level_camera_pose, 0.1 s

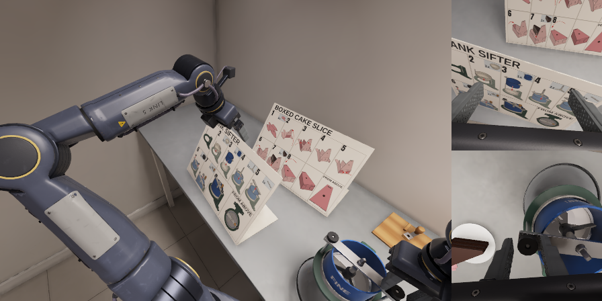R 353 494 120, 0 100 -1, -77 0 64, 34. L 12 365 505, 35 87 35, 71 0 -71, 110. Base. Head 35 42. Camera 722, 0 67 74, 100 0 0
R588624280500600499423500564034 L503591376535587535571500429110 B500500500 E500500

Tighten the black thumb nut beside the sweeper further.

R588624280500600499417500556000
